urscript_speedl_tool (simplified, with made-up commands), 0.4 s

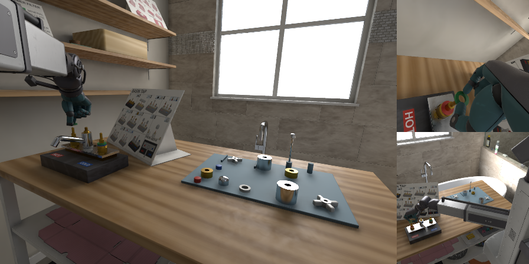R -439 140 670, -7 100 2, -31 -4 95, 2, tips 18 32 104, 18 65 105, 7 32 73, -8 29 66, -17 31 58. Base. Camera 273, 1 22 98, 100 -3 0

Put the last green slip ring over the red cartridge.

speedl(in_tool([0.002, -0.003, 0.034, 0.03, 0.07, 0.00]), a=5)
rq_move(255)
set_thumb([0.000, 0.000, 0.000])
set_index([0.000, 0.000, 0.000])
set_middle([0.000, 0.000, 0.000])
set_ring([0.000, 0.000, 0.000])
set_little([0.000, 0.000, 0.000])
set_base([0.000, 0.000, 0.000])
